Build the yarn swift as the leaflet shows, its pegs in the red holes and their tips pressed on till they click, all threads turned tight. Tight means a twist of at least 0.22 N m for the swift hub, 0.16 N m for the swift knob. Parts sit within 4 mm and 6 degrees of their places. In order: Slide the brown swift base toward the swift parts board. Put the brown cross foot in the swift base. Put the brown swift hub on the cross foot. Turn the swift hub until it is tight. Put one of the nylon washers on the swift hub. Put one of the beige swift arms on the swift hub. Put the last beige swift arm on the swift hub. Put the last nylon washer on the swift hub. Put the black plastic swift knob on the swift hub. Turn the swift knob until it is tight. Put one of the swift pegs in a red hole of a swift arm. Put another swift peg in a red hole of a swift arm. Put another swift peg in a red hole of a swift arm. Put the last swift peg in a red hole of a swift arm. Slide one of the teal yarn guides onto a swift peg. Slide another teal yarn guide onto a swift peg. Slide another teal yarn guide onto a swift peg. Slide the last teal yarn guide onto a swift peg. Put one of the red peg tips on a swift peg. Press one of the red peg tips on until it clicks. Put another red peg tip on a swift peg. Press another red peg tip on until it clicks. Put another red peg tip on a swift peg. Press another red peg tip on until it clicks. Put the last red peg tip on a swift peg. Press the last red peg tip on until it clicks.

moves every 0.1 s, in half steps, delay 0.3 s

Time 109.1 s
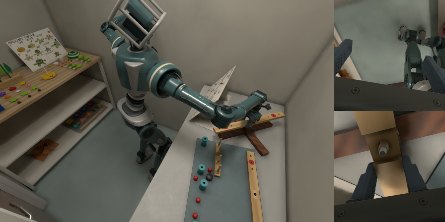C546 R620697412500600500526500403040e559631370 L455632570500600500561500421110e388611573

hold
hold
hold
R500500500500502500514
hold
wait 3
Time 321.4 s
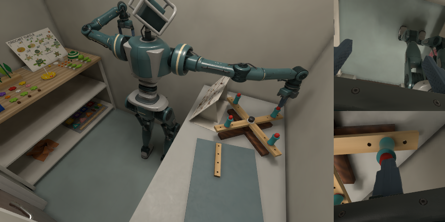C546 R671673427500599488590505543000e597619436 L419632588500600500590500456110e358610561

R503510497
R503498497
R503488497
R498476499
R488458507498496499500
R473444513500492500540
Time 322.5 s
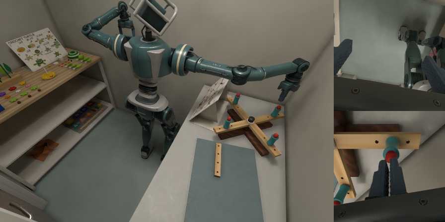C546 R664659430501599488586505550014e589618423 L420632588500600500590500455110e358610561

R410440547502472499540e444440455
R409444549502472501540e445430466
R409448549502472501540e441422473
R407450550504472499537e435418479
R404454552504472499500e445448482
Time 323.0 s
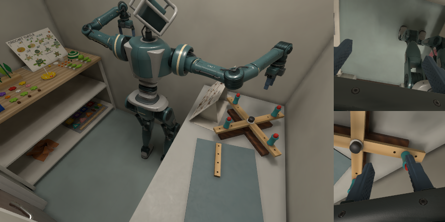C546 R644643441506599489574503568054e577610412 L419632588500600500590500455110e358610561

R409464551504472501500e463480485
R416476547504474501500e473498486
R436494534502482501500
R460510522502488501500
R482512513
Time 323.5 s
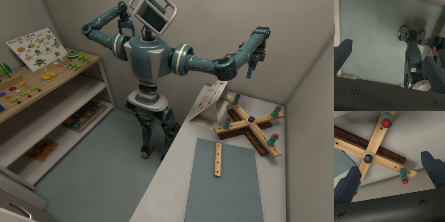C546 R619631454510599493553501584099e562595406 L419632588500600500590500455110e358610561

hold
R499502502
hold
hold
hold
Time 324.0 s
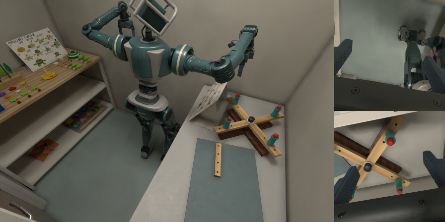C546 R609631460511599495545500589100e559596404 L420632588500600500590500455110e358610561

hold
hold
hold
hold
hold
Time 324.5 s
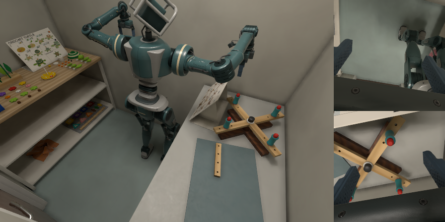C546 R609631460511599495545500589100e560596404 L419632588500600500590500455110e358610561

hold
hold
hold
hold
hold
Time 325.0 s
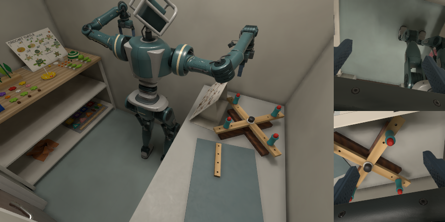C546 R609631460511599495545500589100e560596404 L419632588500600500590500455110e358610561

done
